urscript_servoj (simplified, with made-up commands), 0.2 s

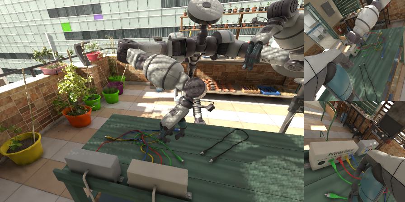R joints 125 48 -113 97 -114 95 -54, 772 -361 115, 0 2 -100, 24 -97 -2, 10, tips 24 37 133, 26 79 135, 9 55 93. L joints 101 42 -44 121 87 -92 18, 588 73 392, -1 1 -100, -58 82 1, 119, tips 22 14 152, 30 -130 154, 6 -130 154. Torso joints 466. Base. Camera 1233 -474 568, -88 6 -47, 9 100 -4
right: servoj([2.1736, 0.8361, -1.9658, 1.6864, -1.9965, 1.6546, -0.9435])
right: rq_move(234)
right: set_thumb([0.024, 0.037, 0.133])
right: set_index([0.026, 0.079, 0.135])
right: set_middle([0.009, 0.055, 0.093])
left: servoj([1.7596, 0.7348, -0.7704, 2.1054, 1.5217, -1.6098, 0.3197])
left: rq_move(0)
left: set_thumb([0.022, 0.014, 0.152])
left: set_index([0.030, -0.130, 0.154])
left: set_middle([0.006, -0.130, 0.154])
set_torso([0.466])
set_base([0.000, 0.000, 0.0000])

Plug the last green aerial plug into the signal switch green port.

right: servoj([2.1366, 0.8318, -1.9875, 1.7513, -2.0811, 1.5827, -0.9784])
right: rq_move(235)
right: set_index([0.026, 0.080, 0.135])
right: set_middle([0.009, 0.054, 0.092])
left: servoj([1.7606, 0.7338, -0.7710, 2.1051, 1.5206, -1.6100, 0.3200])
set_base([0.000, 0.000, 0.0003])
